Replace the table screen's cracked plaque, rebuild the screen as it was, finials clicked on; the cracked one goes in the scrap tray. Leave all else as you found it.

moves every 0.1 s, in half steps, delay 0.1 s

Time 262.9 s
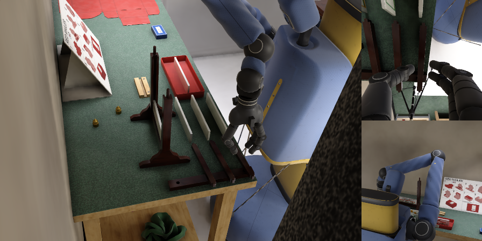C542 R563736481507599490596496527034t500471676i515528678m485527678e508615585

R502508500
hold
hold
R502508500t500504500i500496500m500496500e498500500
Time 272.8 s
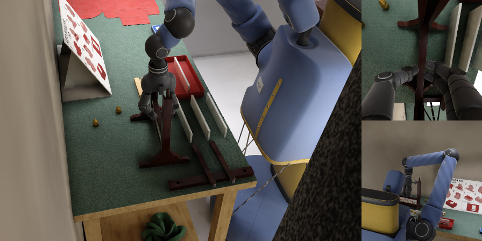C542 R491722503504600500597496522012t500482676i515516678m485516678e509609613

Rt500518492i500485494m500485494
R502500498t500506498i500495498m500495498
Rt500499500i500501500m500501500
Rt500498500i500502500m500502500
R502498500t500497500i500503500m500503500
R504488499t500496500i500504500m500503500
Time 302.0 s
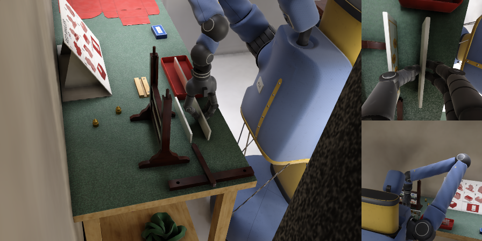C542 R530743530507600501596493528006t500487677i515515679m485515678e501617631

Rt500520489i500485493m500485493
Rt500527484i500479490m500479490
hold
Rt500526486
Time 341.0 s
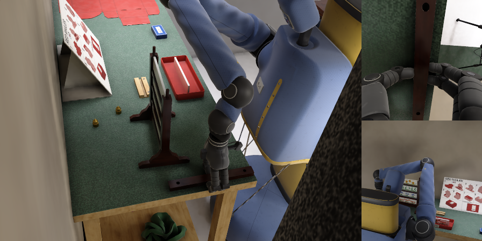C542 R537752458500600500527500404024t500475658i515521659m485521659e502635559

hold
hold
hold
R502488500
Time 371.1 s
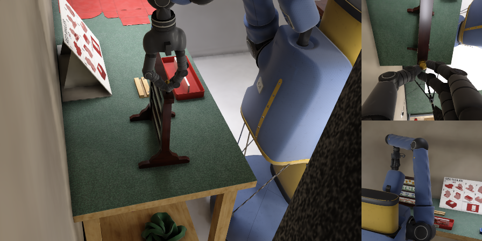C542 R497665472508600501597492522000t500488676i515518678m485500674e552592573

R502508500
R502508500
R502506500
R502504500
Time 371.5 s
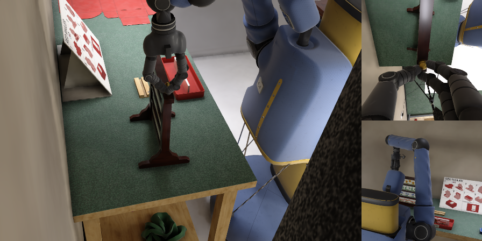C542 R497668472508600501597492522000t500488676i515518678m485500674e550592574

R502504500
R502504500
R502504498
R502506498
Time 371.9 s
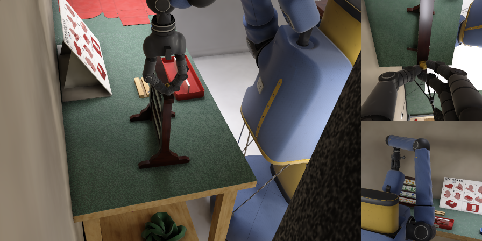C542 R497668472508600501597492522000t500488676i515518678m485500674e549592575

R502508498
R502510498
R502496500
hold
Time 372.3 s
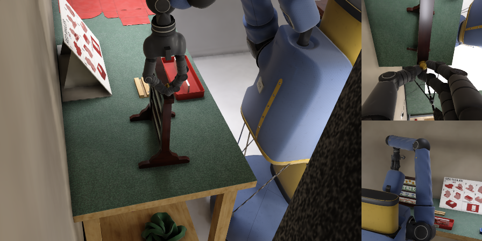C542 R497669472508600501597492522000t500488676i515518678m485500674e549593575

hold
hold
hold
hold
hold
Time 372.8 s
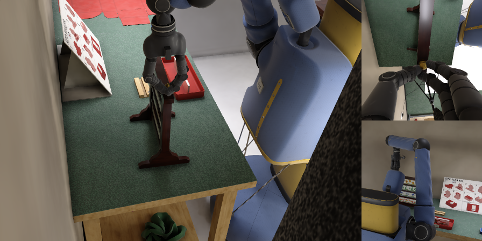C542 R497669472508600501597492522000t500488676i515518678m485500674e549592575

R502496498
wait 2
Rt500506497i500490496m500498499
R502498500t500500499i500499500m500499500
Rt500498500i500501500m500502500
Rt500497500i500503500m500503500
Rt500496500i500503500m500504500
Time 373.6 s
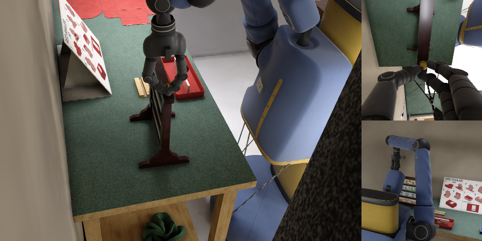C542 R497668472508600501597492522002t500486676i515520679m485501674e549592575

R503496497t500491500i500507499m500514501
R504488499t500484501i500516500m500524503
R504474499t500477501i500522500m500525503
R504452499t500475501i500524500m500528503
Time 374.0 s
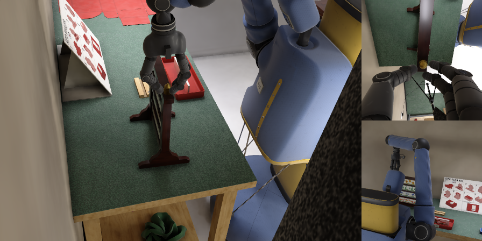C542 R497668472508600501597492522019t500478676i515527678m485513675e550592574

R508438500i500514500m500523501
R526438504i500505500
R543444509i500499500m500509500
R561456515i500498500
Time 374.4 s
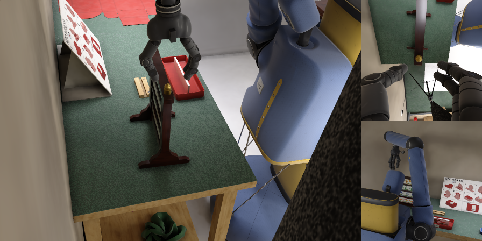C542 R500654473508600501597492522069t500454677i515548678m485543678e562589570

R574470518
R570484517
R556492512
R539496508
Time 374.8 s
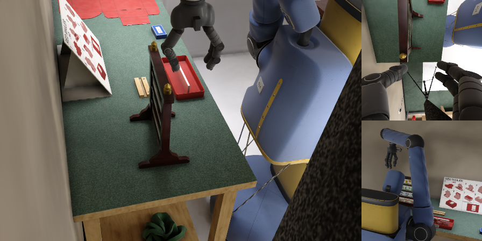C542 R515649476507600500597493522070t500453677i515546678m485545678e570585576

R524498505
R513498501
hold
hold
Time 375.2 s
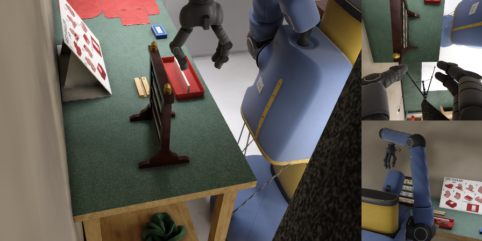C542 R519649477508600501597492522070t500453677i515546678m485545678e571584579

hold
hold
hold
hold
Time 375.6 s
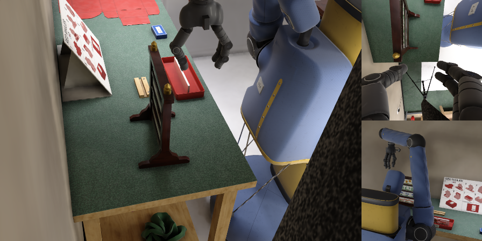C542 R519649477508600501597492522070t500453677i515546678m485545678e571584579

hold
hold
hold
hold
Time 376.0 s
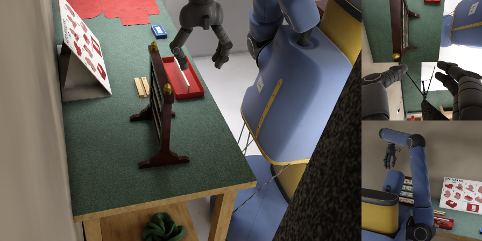C542 R519649477508600501597492522070t500453677i515546678m485545678e572584579

done
